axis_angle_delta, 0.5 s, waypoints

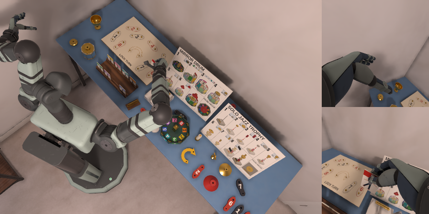R 576 -195 315, 19 56 -80, 94 -33 -1, 0, tips 13 34 105, 20 46 105, 5 44 106, -9 36 47. L 387 430 488, 83 -31 -46, -38 -92 -8, 81, tips 13 10 103, 18 -89 104, 3 -89 105, -11 -90 102. Base. Camera -100 -440 1586, 34 7 -94, 44 -89 9

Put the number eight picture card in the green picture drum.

right position: -0.3 -19.8 -0.1; rotation: 0.90 -0.36 -0.25 1.5; thumb: 0.2 1.6 -0.6; index: -0.1 -0.7 -0.3; middle: 0.0 -0.9 -0.5; ring: 0.0 0.0 0.0
left position: 0.0 -0.1 0.0; rotation: 0.21 -0.82 0.52 0.1
base: 0.0 0.0 0.0
